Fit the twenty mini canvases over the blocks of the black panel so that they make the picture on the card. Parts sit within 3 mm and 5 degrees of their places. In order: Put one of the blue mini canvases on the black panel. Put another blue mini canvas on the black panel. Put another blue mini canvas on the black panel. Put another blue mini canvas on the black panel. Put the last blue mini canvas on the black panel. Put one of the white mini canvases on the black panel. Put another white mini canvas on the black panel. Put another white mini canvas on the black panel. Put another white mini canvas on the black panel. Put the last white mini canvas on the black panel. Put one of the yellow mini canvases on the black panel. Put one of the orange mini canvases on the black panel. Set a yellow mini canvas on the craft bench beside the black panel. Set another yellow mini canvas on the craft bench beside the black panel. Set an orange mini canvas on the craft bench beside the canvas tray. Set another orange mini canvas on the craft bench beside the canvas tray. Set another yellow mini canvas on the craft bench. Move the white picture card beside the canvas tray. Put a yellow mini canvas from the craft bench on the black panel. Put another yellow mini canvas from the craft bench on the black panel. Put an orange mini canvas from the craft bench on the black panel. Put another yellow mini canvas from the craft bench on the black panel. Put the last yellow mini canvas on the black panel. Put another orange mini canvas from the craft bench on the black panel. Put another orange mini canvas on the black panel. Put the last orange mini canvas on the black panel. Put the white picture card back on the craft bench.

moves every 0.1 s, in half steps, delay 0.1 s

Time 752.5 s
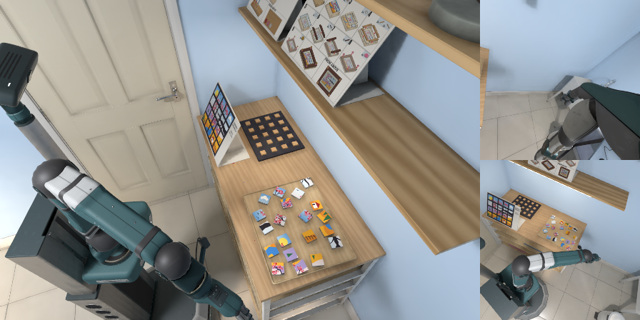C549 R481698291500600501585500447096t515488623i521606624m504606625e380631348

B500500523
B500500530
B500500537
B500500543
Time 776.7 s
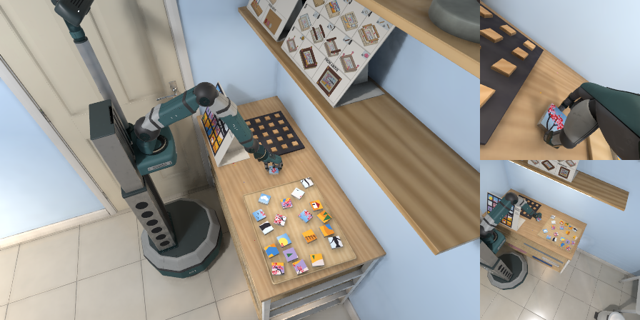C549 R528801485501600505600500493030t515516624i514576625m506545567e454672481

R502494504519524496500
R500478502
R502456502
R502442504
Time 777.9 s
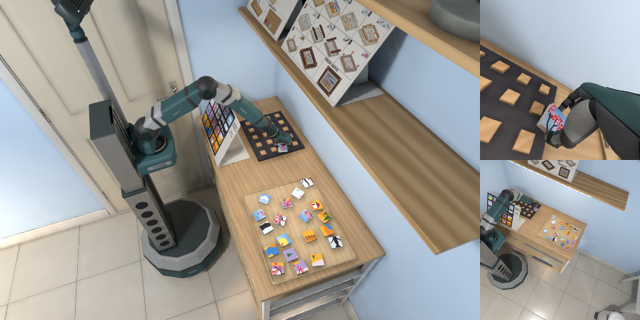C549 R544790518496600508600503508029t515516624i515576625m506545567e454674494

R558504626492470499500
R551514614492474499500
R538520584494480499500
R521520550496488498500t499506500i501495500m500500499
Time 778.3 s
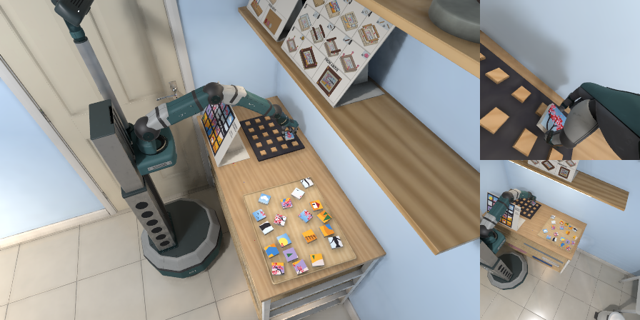C549 R555792541494600500596506528029t515516624i515575625m506545567e459690506

R510514523
R503508508
R502504502500500500500
hold
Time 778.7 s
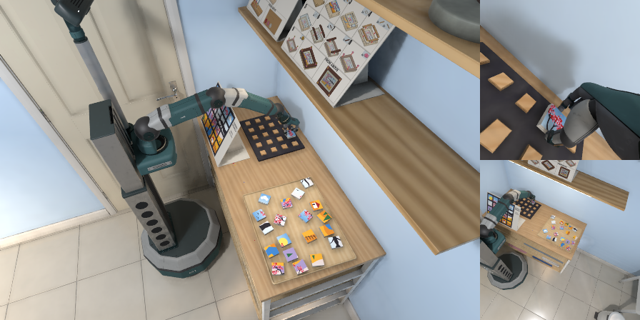C549 R557794546495600499595505531028t514517624i515575626m506545566e460698509

hold
hold
R498498500502500496500t500502500i500497500
R498498500503500494500t501500500i500499500
R498498500503500492500t500498500i500502500
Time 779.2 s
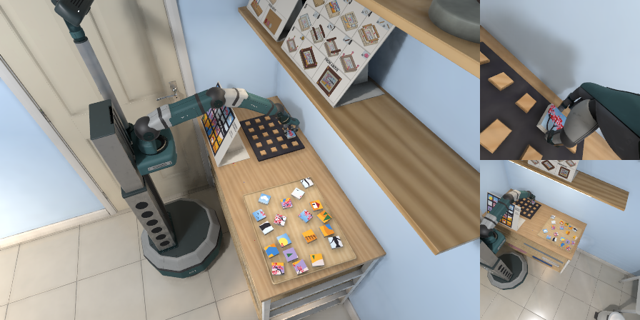C549 R557794546495600499595505531028t514517624i515575626m506545566e460697509

R498498500503500494500t500496500i500504500
R500492500t500493500i500508500m500500502
R500484500500500498500m500499505
R500480500t501497500i500504500m500500506
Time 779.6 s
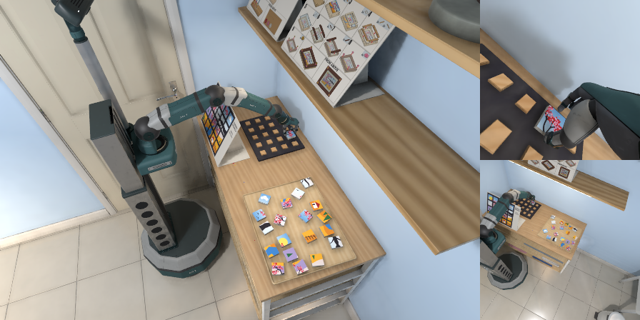C549 R557794546499600501595501531034t514513625i515579626m506545566e459695509

R500480500m500499505
R500486500i500499500m500500504
hold
hold
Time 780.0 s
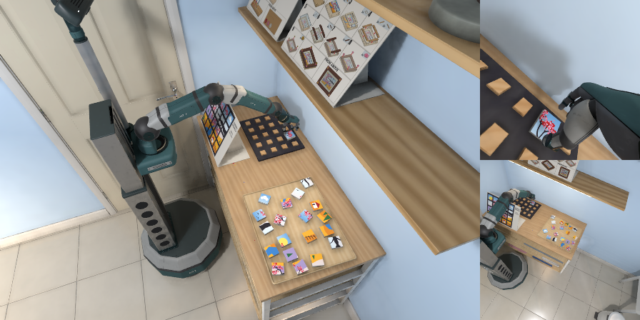C549 R557790546500600501595500531038t515510624i515583626m506544573e459692508

hold
R500496500502504502500
R500490498506510503500
R500488496518524504500
R501488494526536505500t500505500i500495500
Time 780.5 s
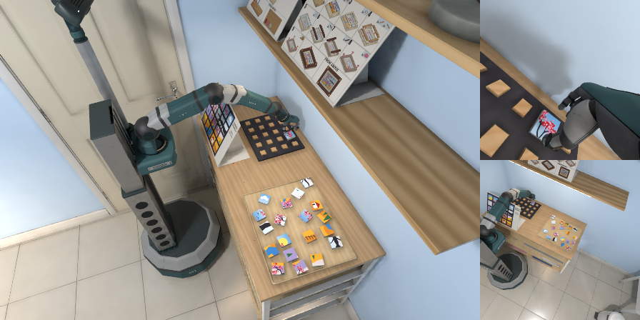C549 R557789546499600503596500528038t515510625i515583626m506544574e459692508

R500492496522530504500t500511500i500489500
R500498496512516501500t500511500i500489500
R500500498504506500500t500510500i500487500
Rt500510500i500493500
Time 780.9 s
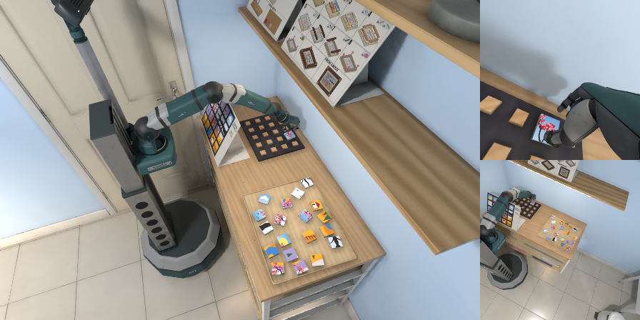C549 R557787546498599517600500510025t515518625i515574626m506544574e458689507

Rt500510500i500493500
Rt500501499i500495499
Rt500503499i501491498m500500498
R500502500i500496499m499500500
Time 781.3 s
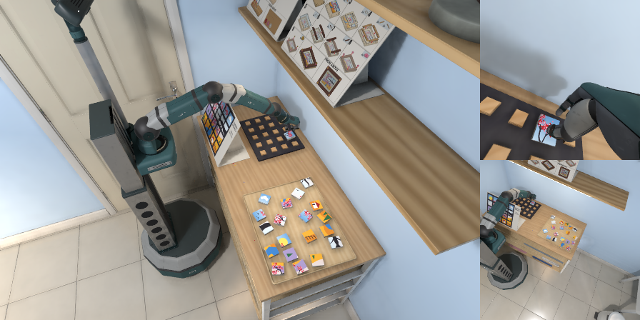C549 R557787545498599517600500509011t515528625i515565626m506544574e458689507

R498508500t500506499i500495499m500500498
R496514500m500500497
R494522497t500502501i500502501m500500501
R492526497t500500501i500500501m500500502
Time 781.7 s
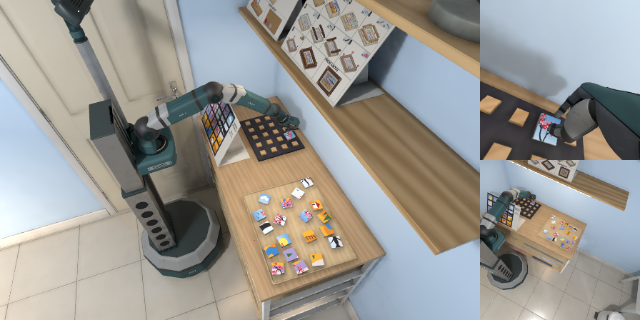C549 R556789545498599517600500509005t515532623i516559624m506544572e458690507

R494520497i500503501m500500503
R498512500
R500510500
R500512500
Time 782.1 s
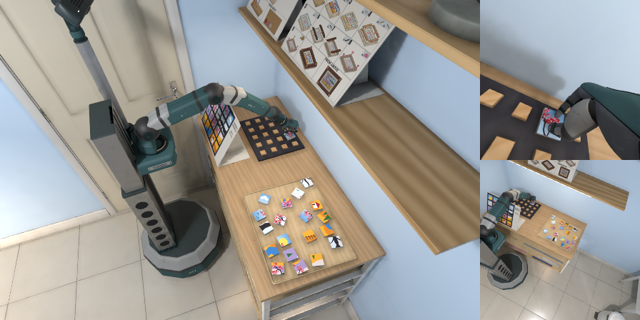C549 R555793545498599517600500509006t515531624i516561625m506544574e459691507

Ri499501500
R500506500
R506502501502504500500
R512502503504506500500
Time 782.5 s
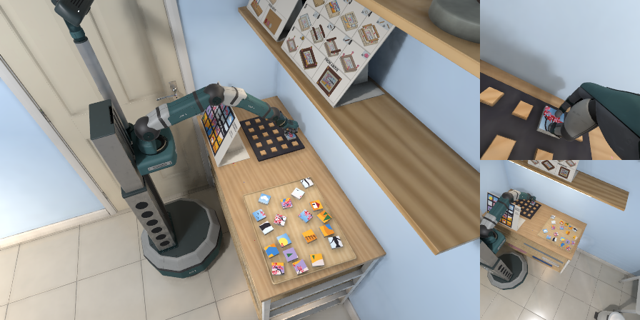C549 R555795545498599517600500509006t515531624i515562625m506544574e459693507

R516500504504506500500
R514500503504504500500
R508500501
R502500500502502500500
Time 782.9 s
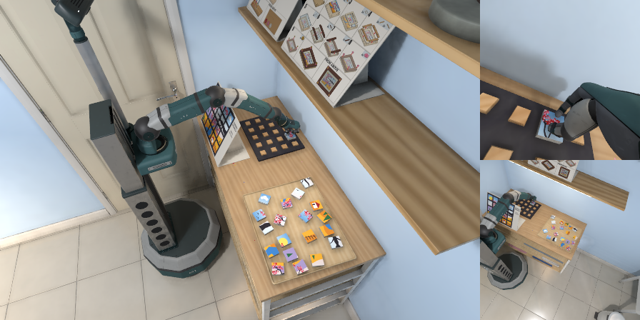C549 R558795546499598520600500505006t515531624i515562625m506544574e460696508

R494502497
R490504497
R490500497
R494494497498498500500
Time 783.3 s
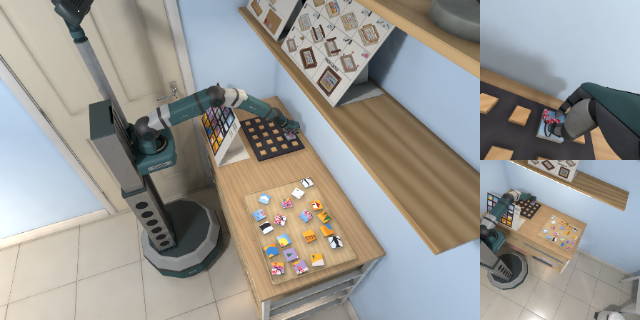C549 R557795546499598521600500504006t515532624i515562625m506544574e460695507

R498478500498496500500
R500460500496494500500
R500458502496494500500
R500468500496496500500
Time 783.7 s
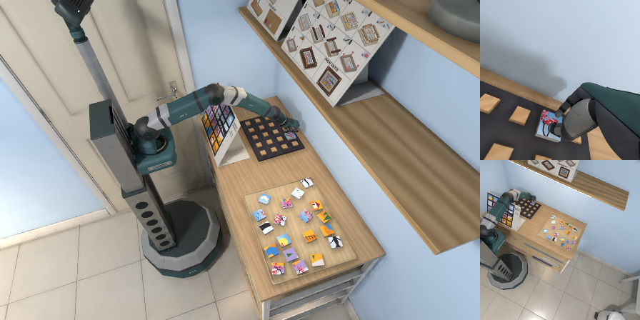C549 R557791545499598519600500507006t515532624i515562625m506544574e459691507

R500484500
R500494500
hold
hold
R494500483
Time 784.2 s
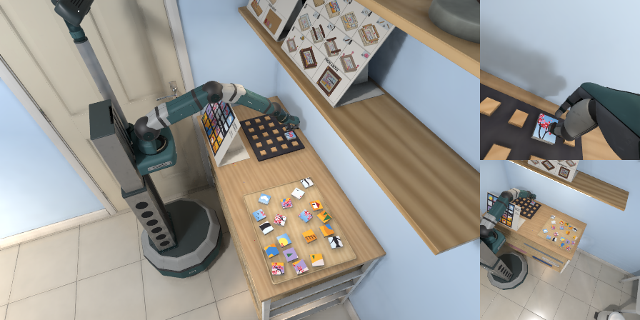C549 R557787545498598517600500509006t515532624i515562625m506544574e458689507

R484502460498502500500
R469500427498506500500
R456502399496510500500
R450502378496512500500
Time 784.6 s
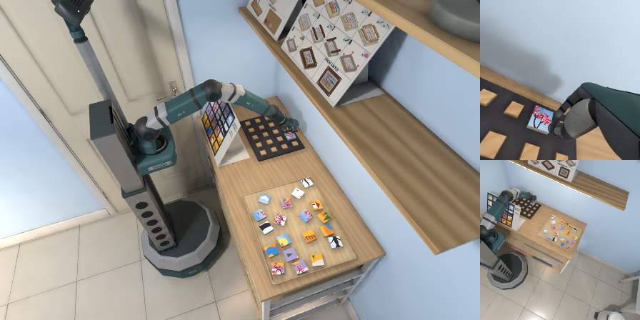C549 R553787538499599516600500507006t515532624i515562625m506544574e457684504

R447504372496512502500t500494500i500506500
R447504368494514501500t500482500i500518500
R447504368494514501500t500480500i500520500
R445504366494516501500
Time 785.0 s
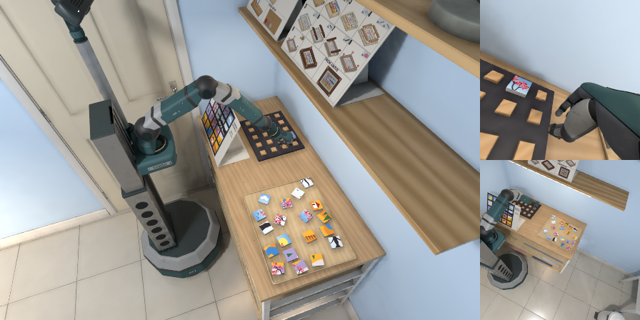C549 R543788512501599514600499498015t515526624i515568626m506544574e453672493

R445504366496518502500
R447504366496518502500
R447504366494518503500
R445504364494518503500
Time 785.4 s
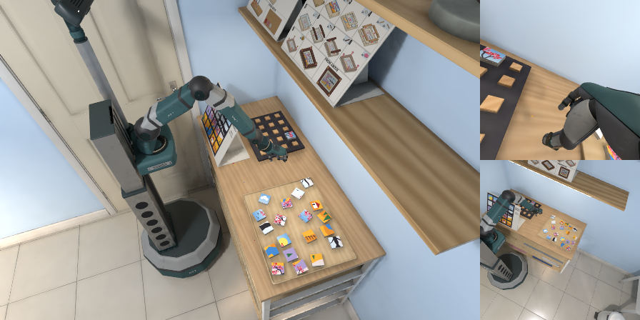C549 R532788486502599510599499486037t515511624i515582625m506544574e450665481

R445504364494520501500
R445506366496522502500
R447506368496522502500
R452512381496520504500
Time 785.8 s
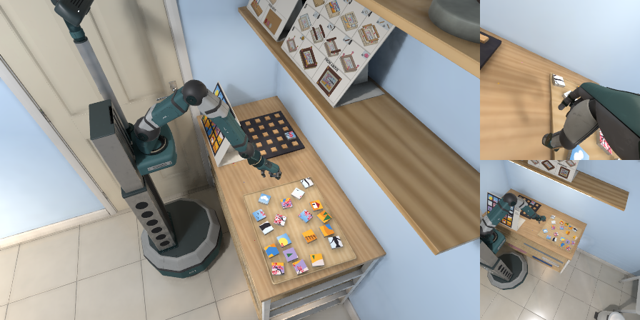C549 R521789459502600507596500472037t515511624i515583625m506544574e446662469

R460520397496516504500
R473524433496510502500
R486520462
hold
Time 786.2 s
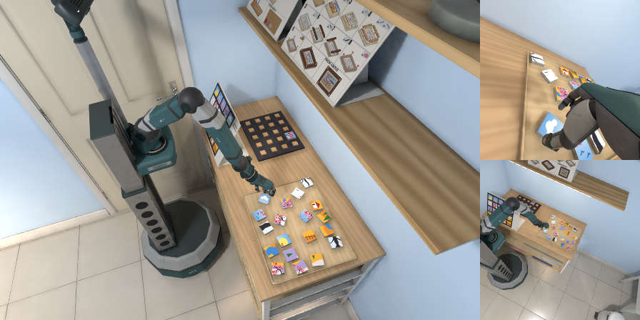C549 R513793440502600504592500461037t515511624i515583625m506544574e444663460

R499504494
hold
hold
R500512500
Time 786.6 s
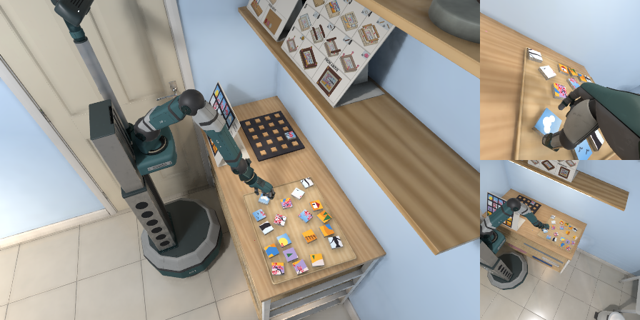C549 R512794438502600503592500461037t515511624i515583625m506544574e445664458

R500524500
R500530500
R502526498
R500516500
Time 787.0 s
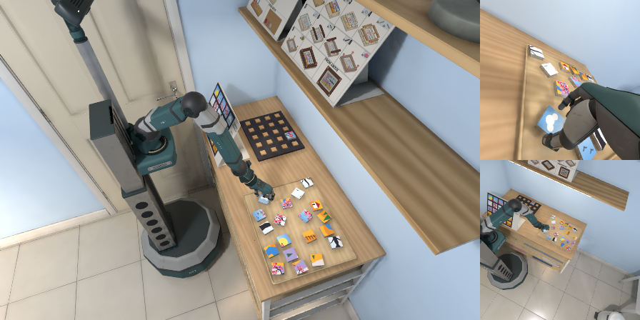C549 R512798438501600503592500461037t515511624i515583625m506544574e446667458

R500506500
hold
R500500500
Rt500506500i500495500
hold
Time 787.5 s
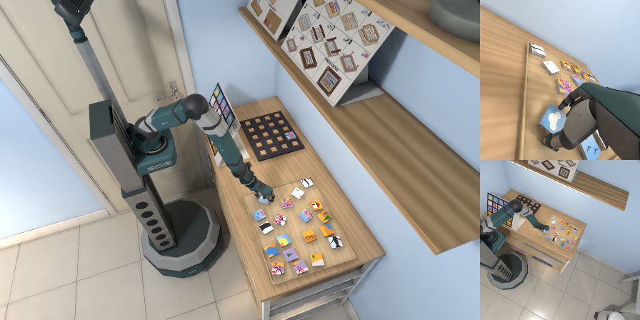C549 R512800438502600503592500461037t515511624i515583625m506544574e448669457

Ri500495500
Rt500504500i500495500
Rt500501500i500498500
Rt500504499i500495499m500500498
R500500500502502500500m500500497
R500500498506510497500t500506499i500494499m500500497
